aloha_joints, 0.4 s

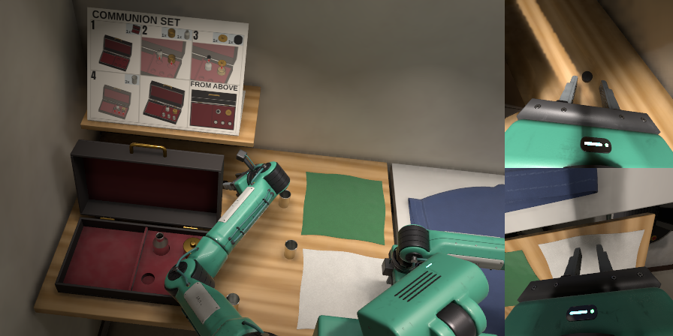R joints 81 34 -95 119 -101 85 -4, 459 -90 58, 0 1 -100, -100 0 0, 30. L joints 50 29 -46 79 6 -93 78, 768 372 57, 45 57 -69, 79 -62 1, 44. Torso joints 597. Base. Camera -321 285 1355, 66 2 -75, 9 -99 6
[0.877, 0.515, -0.798, 1.382, 0.097, -1.628, 1.358, 0.40, 1.422, 0.594, -1.659, 2.080, -1.766, 1.476, -0.074, 0.27, 0.597, 0.000, 0.000, 0.000]

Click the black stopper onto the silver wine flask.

[0.863, 0.511, -0.795, 1.288, 0.088, -1.528, 1.354, 0.40, 1.422, 0.594, -1.659, 2.080, -1.766, 1.476, -0.074, 0.27, 0.597, 0.000, 0.000, 0.000]
